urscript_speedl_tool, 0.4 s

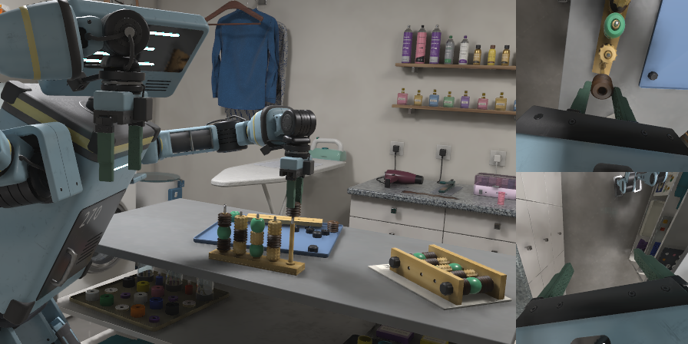R -211 145 911, 0 100 0, 14 0 99, 110. L 109 309 1496, 0 100 0, 43 0 90, 38. Base. Camera 1338, 1 15 99, 100 -4 0

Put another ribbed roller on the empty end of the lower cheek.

speedl(in_tool([0.000, 0.000, 0.000, 0.00, 0.00, 0.00]), a=5) # right
rq_move(0) # right
speedl(in_tool([0.001, 0.001, 0.083, 0.00, 0.00, 0.00]), a=5) # left
rq_move(197) # left
set_base([0.000, 0.000, 0.000])
